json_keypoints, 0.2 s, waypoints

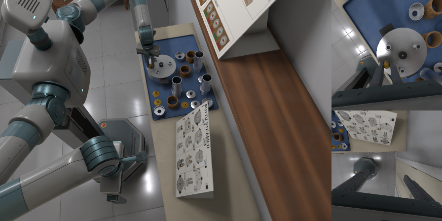R 370 -475 474, 0 0 -100, 0 -100 0, 128. L 408 276 120, 0 0 -100, 97 -23 0, 22. Base. Camera 531 -618 1209, -3 47 -88, 100 -1 -4
{"right": {"points": [370.5, -475.4, 593.9, 370.2, -401.2, 474.0, 370.2, -549.2, 473.7]}, "left": {"points": [408.0, 276.1, 239.8, 428.4, 271.7, 119.8, 387.4, 281.3, 119.9]}, "base": [0.0, 0.0, 0.000]}

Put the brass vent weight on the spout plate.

{"left": {"points": [407.1, 276.1, 239.2, 436.2, 269.6, 119.1, 377.6, 283.2, 119.2]}, "base": [0.1, 0.1, 0.001]}
